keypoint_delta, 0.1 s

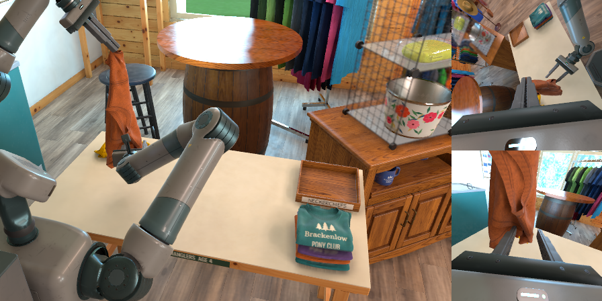R -312 826 1280, -14 26 96, 99 0 15, 56. L -345 457 1283, 59 79 16, -35 43 -83, 3. Base. Camera 1045, 1 55 83, 100 -2 0

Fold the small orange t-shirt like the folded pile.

R500500500 L500500500502498504499502496 B500500500
